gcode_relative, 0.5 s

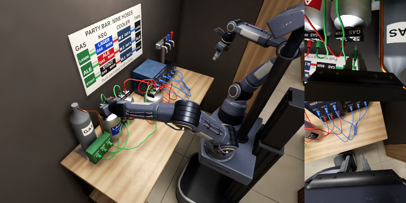R 276 -332 1163, 25 -5 -97, -21 -98 0, 31. L 695 324 1063, 85 -22 -48, 26 97 0, 14. Base. Camera 106 814 1759, 36 -64 -68, -86 -50 1

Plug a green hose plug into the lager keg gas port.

T2 G91 G1 X0.5 Y0.9 Z-12.6 A0.0 B0.0 C0.0 S0.0
